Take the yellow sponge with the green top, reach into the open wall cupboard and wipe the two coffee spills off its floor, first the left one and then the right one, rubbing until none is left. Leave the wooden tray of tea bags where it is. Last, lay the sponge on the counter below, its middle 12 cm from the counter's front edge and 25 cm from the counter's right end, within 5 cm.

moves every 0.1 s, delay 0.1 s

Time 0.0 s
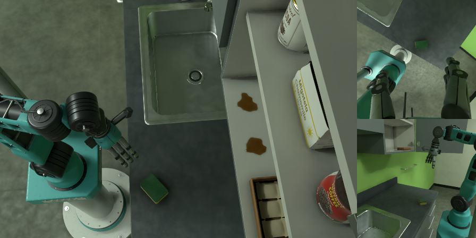C568 R454745334518598498563487424106t500436622i519562623m500562623r481562623

hold
R504505501501503500500t500503500i500496500m500496500r500496500
R509513502503508500500t500505500i500495500m500495500r500495500
R513521503504513500500
R518532504505519500500t500504500i500497500m500497500r500497500
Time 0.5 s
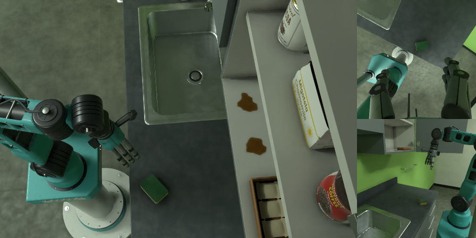C568 R457750335518598500555490417102t500440622i519558624m500558624r481558624

R523542505506525500500t500502501i500499500m500499500r500499500
R524548504506529500500t500509502i500495501m500495501r500495501
R521551503504530501500t500501500i500499500m500499500r500499500
R517553502502530501500t500504501i500498501m500498501r500498501
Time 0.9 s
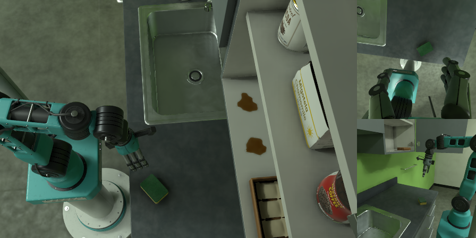C568 R467770337517599500517497402094t500445623i519554624m500554624r481554624

R514554500500530500500t500497498i500501499m500501499r500501499
R511554497498530500500t500501500i500499500m500499500r500499500
R508554495496530499500t500506501i500497500m500497500r500497500
R504554492494529498500t500498499i500501499m500501499r500501499
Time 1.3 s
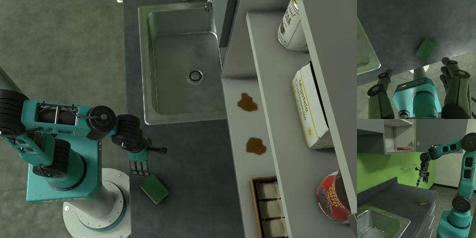C568 R472794336515598490473495404094t500445623i519554624m500554624r481554624

R501553490493529498500
R498550487491528497500
R496545485489525495500
R496534486490519495500i500501500m500501500r500501500
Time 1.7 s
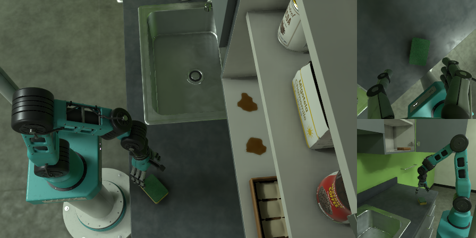C568 R471815330512595472436485424097t500443622i519555623m500555623r481555623

R497523490493513496500
R498511495496506498500
R499503498498502499500
hold
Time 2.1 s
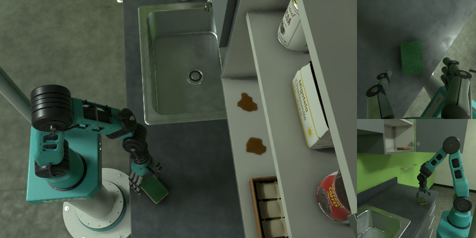C568 R470822327511592463427483434099t500443622i519556623m500556623r481556623

R500500500
R501502499
R505508494
R509516489500501500500
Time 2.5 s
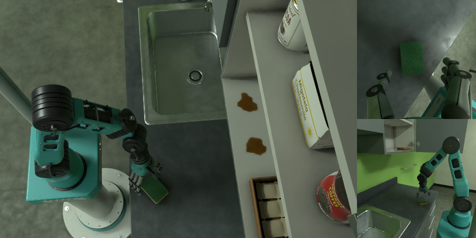C568 R471823326511592463427483434099t500443622i519556623m500556623r481556623

R509525489
R507531492500501500500
R504529496
R501523499
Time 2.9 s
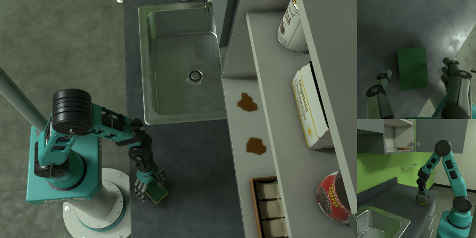C568 R474835322510592463426482435099t500443622i519556623m500556623r481556623

R500513500
hold
hold
hold
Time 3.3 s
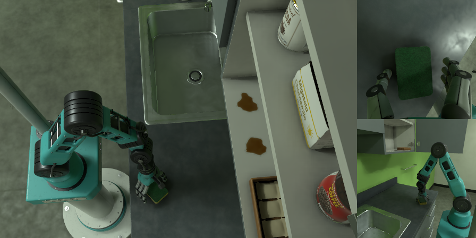C568 R474838322511592463426483435099t500443622i519556623m500556623r481556623

Rt500509501i500490501m500490501r500490501
Rt500519503i500483503m500483503r500483503
Ri500483502m500483502r500483502
Rt500517502i500483501m500483501r500483501
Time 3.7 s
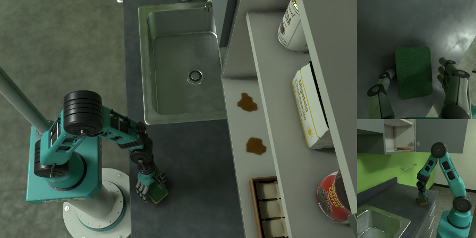C568 R474838322511592463426483435074t500455624i519543625m500543625r481543625

Rt500512500i500485500m500483500r500483500
Rt500509499i500488499m500483499r500483499
Rt500508498i500490498m500486498r500486498
Rt500510497i500493498r500489498
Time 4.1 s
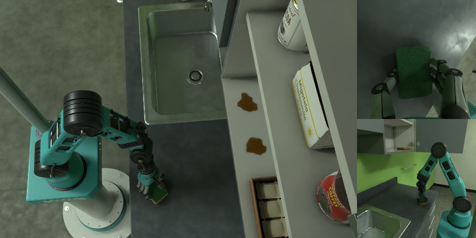C568 R474838322511592463426483435051t500462624i519530624m500528625r481528625

Rt500510498
Rt500509498
hold
hold
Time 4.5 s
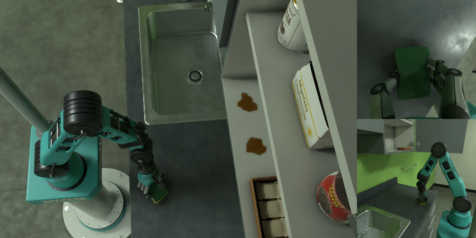C568 R474838322511592463426483435044t500466622i519527623m500525624r481525624

R500488500
R501474501500499500500
R506462503500495499500
R512455506499491499500
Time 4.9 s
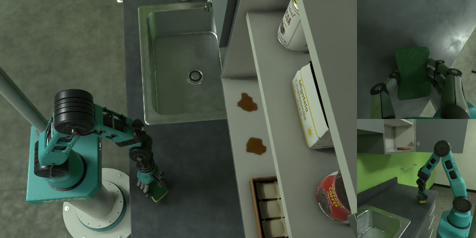C568 R475828323512592464428483432044t500467622i519527623m500525624r481525624

R517453509499486498500
R520455511499483498500
R522456511498482498500
R523457511498481497500
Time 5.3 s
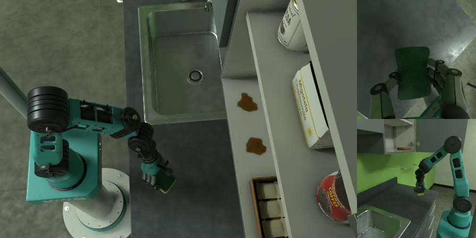C568 R484809327523591466445483418044t500467622i519527623m500525624r481525624

R522456511498481497500
R521454511499482496500
R520453512499483495500
R518452511498484495500
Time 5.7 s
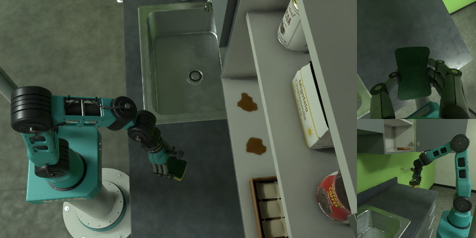C568 R494786333538588473471484406044t500467622i519527623m500525624r481525624

R516451511498485494500
R514450510499485493500
R512449510500486492500
R511449510500488492500
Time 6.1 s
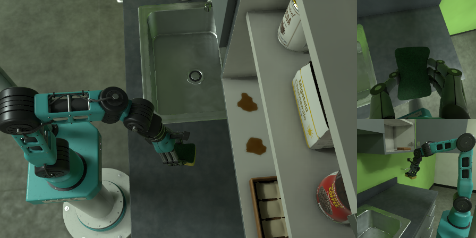C568 R500767337550584481488484402044t500467622i519527623m500525624r481525624

R509448509499489491500
R507449509499490491500
R505448509500491490500
R505448509501491490500
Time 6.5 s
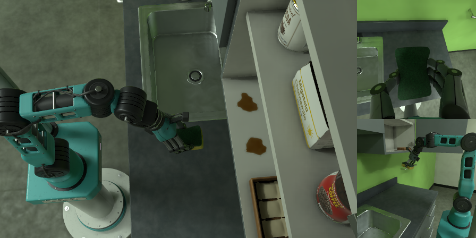C568 R504742341565575490502484401044t500467622i519527623m500525624r481525624

R504447508501491490500
R504448508501492490500
R508449509500492489500
R515452511500492489500
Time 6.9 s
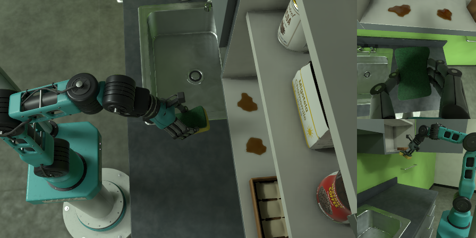C568 R506722345575566498511484402044t500467622i519527623m500525624r481525624

R526459512501492491500
R536468513501494493500
R545482512500496495500
R550493513500498497500
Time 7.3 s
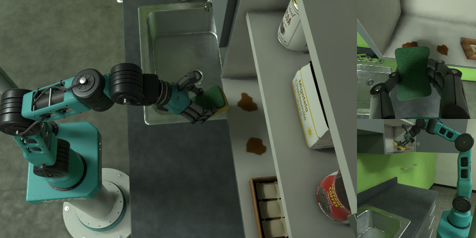C568 R521708350581558505518482403044t500467622i519527623m500525624r481525624

R553502511
R552506511
R547511510
R539516509
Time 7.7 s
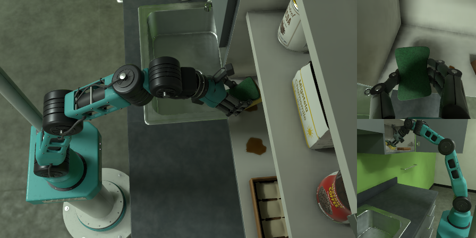C568 R542711354582557505519482403044t500467622i519527623m500525624r481525624

R528518505
R518518503
R508511502
Ri500498500
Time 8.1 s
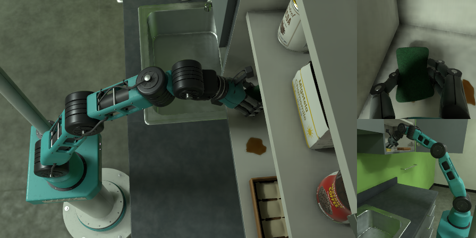C568 R551717356582557505518482403044t500467622i519526623m500525624r481525624

R500501500
hold
hold
R499501501
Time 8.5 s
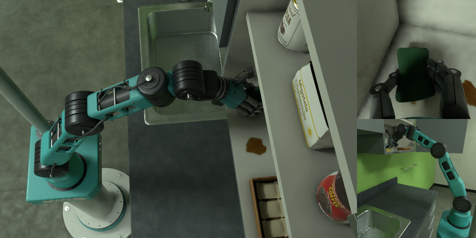C568 R551717356582557505518482403044t500467622i519526623m500525624r481525624

R490502504
R481503505
R485502496
R497502486
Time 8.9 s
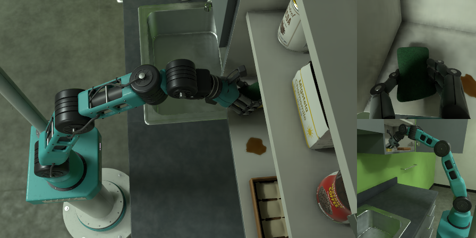C568 R545718356582557505519482403044t500467622i519526623m500525624r481525624

R511501485
R521500490
R526502499
R524501507
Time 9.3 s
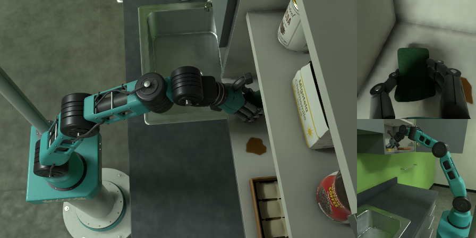C568 R552718352582557505518483403044t500467622i519526623m500525624r481524624

R516502515
R505501518
R490501516
R480501510
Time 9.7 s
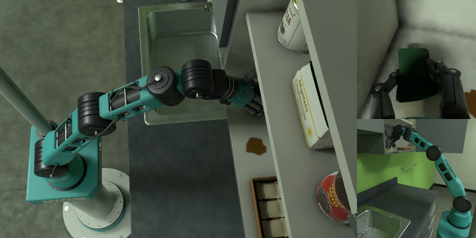C568 R555719358582557505518482403044t500467622i519525623m500526624r481526624

R474501501m500495499
R476502492
R484501485
R496501483
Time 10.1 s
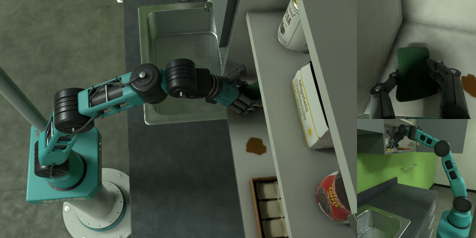C568 R545719356582556505519482403044t500467622i519525623m500526624r481525624

R511501485
R521501490
R526502499
R524501507r500495499
